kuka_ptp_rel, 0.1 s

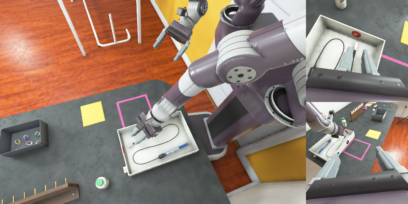R joints 40 31 48 126 -72 -69 147, 328 -156 228, 65 61 -45, 71 -70 9, 94. L joints -19 32 92 39 64 -29 154, 487 143 56, 58 26 -77, 39 -92 -1, 27. Torso joints 834. Camera 471 335 722, -10 -47 -88, -99 13 4

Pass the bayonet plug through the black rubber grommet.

R: PTP_REL {A1 -0.03, A2 -0.18, A3 -0.09, A4 0.17, A5 -0.01, A6 0.02, A7 0.10}
L: PTP_REL {A1 0.05, A2 0.12, A3 -0.57, A4 0.65, A5 -0.38, A6 -0.07, A7 0.38}
SET_torso({t1 -0.9})
